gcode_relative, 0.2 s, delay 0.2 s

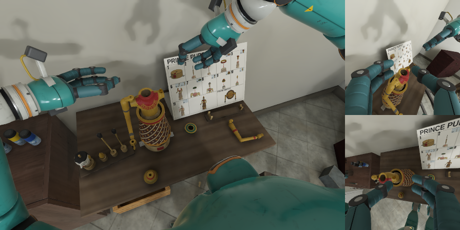R 440 46 427, 33 42 -84, 21 -91 -37, 37, tips 0 -27 145, 12 26 147, -12 26 146. L 403 262 432, 58 -75 -32, -71 -66 25, 35, tips 0 27 145, 12 -26 147, -12 -25 147. Base. Camera 87 169 709, 55 -13 -82, -18 -98 3

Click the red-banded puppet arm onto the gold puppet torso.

T1 G91 G1 X1.3 Y-43.1 Z11.2 A3.0 B-5.4 C0.9 S36.6
T2 G91 G1 X-3.2 Y-26.7 Z18.7 A-1.1 B5.8 C5.8 S35.0
